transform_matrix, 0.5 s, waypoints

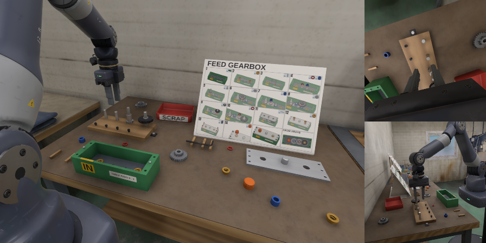R 552 163 118, 0 -1 -100, 100 1 0, 32. Base. Camera -19 -273 394, 85 24 -48, 28 -96 2
matrix: -0.009 1.000 -0.004 0.552 1.000 0.009 -0.006 0.163 -0.006 -0.004 -1.000 0.118; gripper: 0.032
base: 0.000 0.000 0.000

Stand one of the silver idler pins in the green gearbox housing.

matrix: -0.014 1.000 0.002 0.565 1.000 0.014 -0.002 0.175 -0.002 0.002 -1.000 0.086
base: 0.001 0.000 0.000
